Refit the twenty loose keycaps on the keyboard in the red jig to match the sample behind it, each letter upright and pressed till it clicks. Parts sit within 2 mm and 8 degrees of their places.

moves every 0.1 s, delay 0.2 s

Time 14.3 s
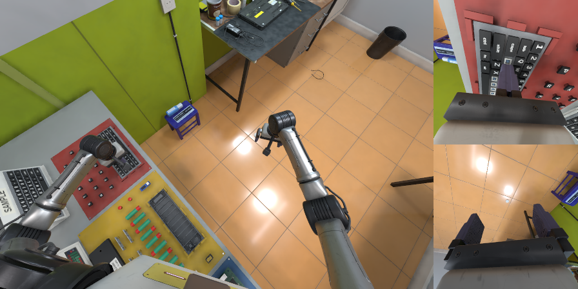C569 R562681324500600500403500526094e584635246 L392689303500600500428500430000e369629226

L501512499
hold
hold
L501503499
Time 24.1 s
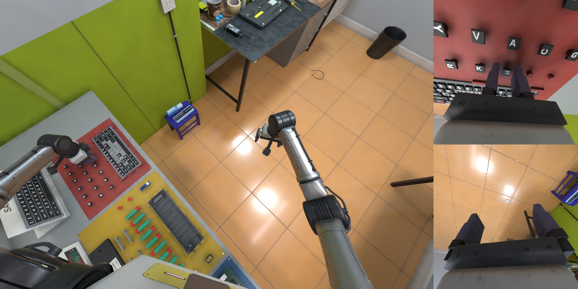C569 R562681324500600500403500526094e584635246 L353690306500600500430500572025e353604235

hold
hold
L500499500500500500494
L500495500
L501490500500498500500
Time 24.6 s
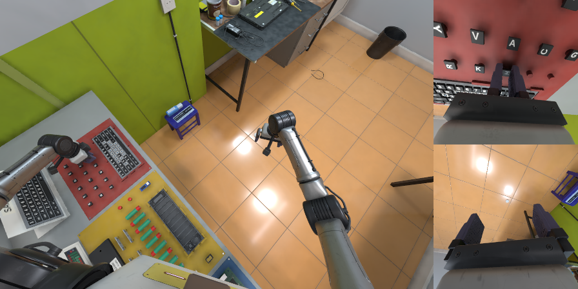C569 R562681324500600500403500526094e584635246 L353690306500600500430500572015e353603234

L505490502500487500500
L512492505500473499500
L522495509500461499500
L528497511500455500500
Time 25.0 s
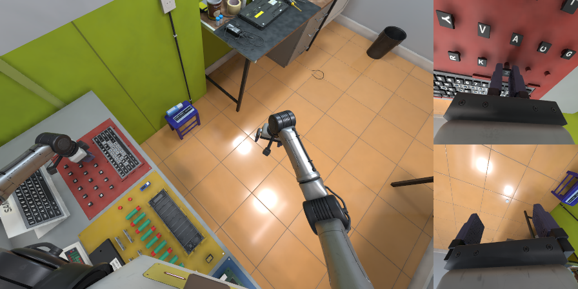C569 R562681324500600500403500526094e584635246 L355686307500600500418500557015e353602234

L532499513500451500500
L534500514500449500500
L533502514500449500500
L531503513500451500500
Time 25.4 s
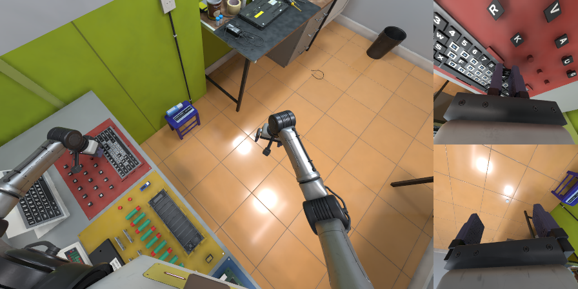C569 R562681324500600500403500526094e584635246 L368685312500600500400500492015e358612235

L524505510500457500500
L517506507500464500500
L508506504500479500500
L503504501
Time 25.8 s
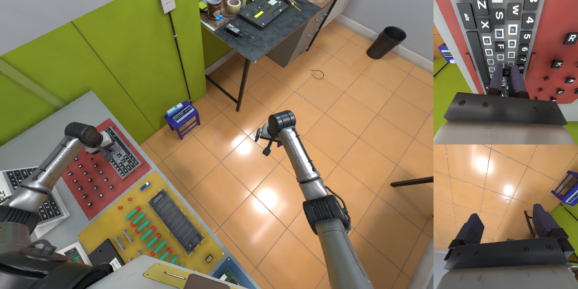C569 R562681324500600500403500526094e584635245 L378687316500600500424500435015e366623237

L500502500
hold
hold
hold
L499502500
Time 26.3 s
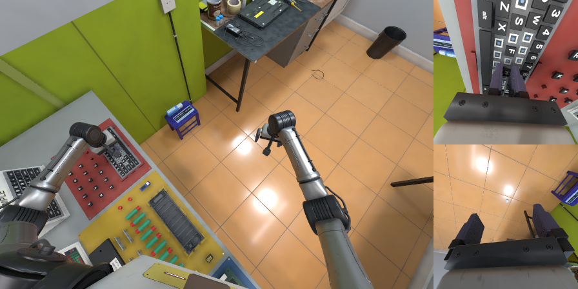C569 R562681324500600500403500526094e584635246 L379688316500600500428500431015e367624238

L499504500501499500500
L500504500
L500503500500500500510
L500502500499500500506
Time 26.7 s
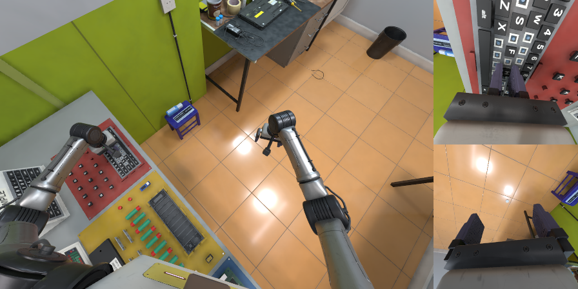C569 R562681324500600500403500526094e584635246 L379689317500600501429500430015e367625237

L500500500500500500500
hold
hold
L500498500
